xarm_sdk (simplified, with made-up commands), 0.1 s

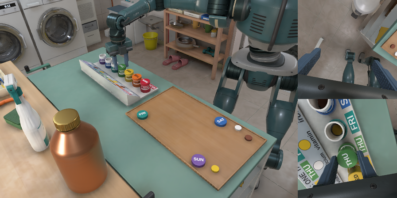R 280 -594 63, -1 -2 -100, -84 54 0, 42. L 446 242 235, 0 0 -100, 0 -100 0, 110. Base. Camera 1046 -31 596, -69 -38 -62, -45 89 -5
right.set_servo_cartesian([279.6, -594.1, 63.1, -179.7, -1.0, -122.8])
right.set_gripper_position(321)
left.set_servo_cartesian([445.9, 242.4, 234.7, 180.0, 0.0, 0.1])
left.set_gripper_position(850)
base.move(0.0, 0.0, 0.0)

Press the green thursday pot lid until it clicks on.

right.set_servo_cartesian([279.6, -594.2, 59.2, -179.7, -1.1, -123.5])
right.set_gripper_position(368)
base.move(-0.1, 0.0, 0.0)
